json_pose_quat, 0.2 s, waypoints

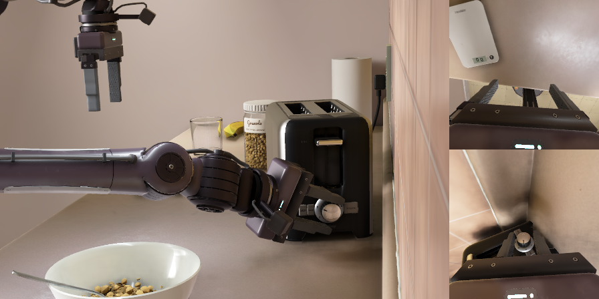R 825 -54 53, 73 57 -38, -41 -8 -91, 39. L 430 110 215, 0 0 -100, 0 -100 0, 110. Camera 839 -1077 359, -16 97 -19, 99 15 -4
{"right": {"position": [0.825, -0.054, 0.053], "rotation": [0.522, -0.707, 0.434, -0.198], "gripper": 0.039}, "left": {"position": [0.430, 0.110, 0.215], "rotation": [0.001, -1.000, 0.000, 0.001], "gripper": 0.110}}

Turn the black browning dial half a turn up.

{"right": {"position": [0.824, -0.054, 0.053], "rotation": [0.557, -0.687, 0.403, -0.235], "gripper": 0.024}, "left": {"position": [0.430, 0.111, 0.215], "rotation": [0.000, -1.000, 0.000, 0.001]}}
